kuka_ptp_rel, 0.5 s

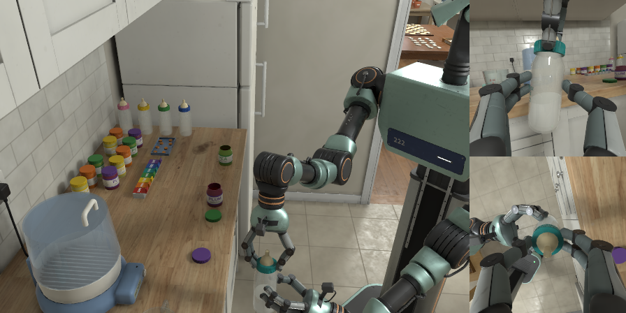R joints 56 -16 63 -2 -107 70, 678 -66 1040, 20 16 -97, 52 -85 -3, 40, tips 0 -31 145, 12 26 146, -12 27 146. L joints 34 -9 35 117 -62 -46, 677 -46 977, 50 -80 32, -81 -57 -16, 46, tips 0 30 144, 12 -32 147, -12 -34 147. Torso joints 735. Camera 1188 428 1753, -55 -66 -51, -77 64 0

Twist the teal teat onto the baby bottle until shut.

R: GRIP(25.7)
L: GRIP(54.4)
L: SET_thumb({thumb_x 0.0, thumb_y 22.5, thumb_z 4.5})
L: SET_index({index_x 0.0, index_y -22.3, index_z 4.7})
L: SET_middle({middle_x 0.0, middle_y -24.0, middle_z 5.0})
